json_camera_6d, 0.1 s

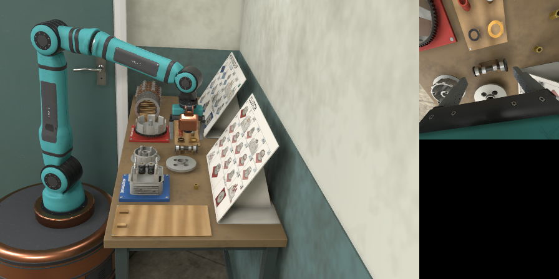R -88 -13 1642, -7 90 43, 99 2 11, 101. Camera 776, 7 -90 -44
{"arm": {"position": [-0.088, -0.013, 1.642], "rotation": [-0.087, -0.436, 0.896, 0.994, 0.022, 0.108], "gripper": 0.101}}

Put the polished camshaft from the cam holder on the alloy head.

{"arm": {"position": [-0.088, -0.005, 1.645], "rotation": [-0.086, -0.445, 0.891, 0.994, 0.023, 0.108], "gripper": 0.101}}
